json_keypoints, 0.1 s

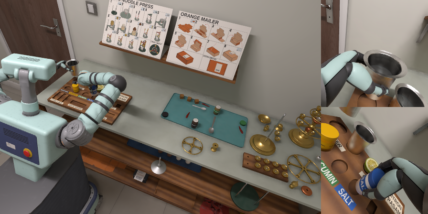R 568 3 93, 0 0 -100, 99 17 0, 32, tips 13 15 104, 18 60 105, 4 59 105. L 660 227 148, 43 -76 -48, -87 -49 0, 58, tips 12 -5 105, 17 -76 107, 4 -74 106. Base. Camera -331 -722 1056, 69 18 -70, 34 -93 9
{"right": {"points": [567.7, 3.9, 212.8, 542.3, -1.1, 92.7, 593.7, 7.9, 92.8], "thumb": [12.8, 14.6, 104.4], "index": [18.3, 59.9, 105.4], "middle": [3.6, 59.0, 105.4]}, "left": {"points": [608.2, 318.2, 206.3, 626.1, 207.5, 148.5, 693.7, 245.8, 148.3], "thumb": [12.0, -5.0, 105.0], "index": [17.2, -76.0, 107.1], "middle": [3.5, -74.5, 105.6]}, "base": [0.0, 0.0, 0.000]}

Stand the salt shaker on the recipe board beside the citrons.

{"right": {"points": [567.2, 3.7, 213.3, 549.2, 0.2, 93.3, 585.8, 6.6, 93.4], "thumb": [13.7, 31.0, 101.4], "index": [17.6, 49.4, 103.1], "middle": [3.1, 52.3, 103.4]}, "left": {"points": [608.3, 318.5, 175.6, 632.8, 211.6, 117.6, 687.3, 242.5, 117.4], "thumb": [14.3, -32.6, 101.7], "index": [16.9, -65.3, 107.6], "middle": [3.4, -59.4, 103.1]}, "base": [-0.1, 0.1, 0.000]}
